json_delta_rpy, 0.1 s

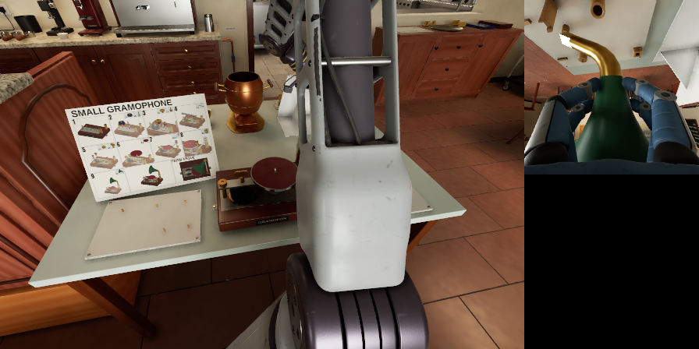R 688 -490 263, -41 -57 -71, 79 -61 3, 27, tips 19 -22 146, 18 22 146, -18 33 146, -18 -33 146. Base. Head -41 42. Camera 298 136 569, 56 -48 -67, -65 -76 0

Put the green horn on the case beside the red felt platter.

{"arm": {"position": {"x": -0.3, "y": 5.2, "z": 3.8}, "rotation": {"roll": -2.8, "pitch": -0.6, "yaw": -3.0}, "grip": 0.10}}
